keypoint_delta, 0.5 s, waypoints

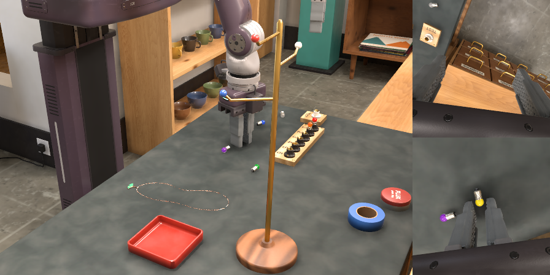R 73 512 1004, 0 100 0, 76 0 65, 17. L 272 324 1263, 0 100 -1, 26 1 97, 94. Camera 526, 0 45 89, 100 1 0

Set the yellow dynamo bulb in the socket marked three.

R500500500504501503496501498 L500500500
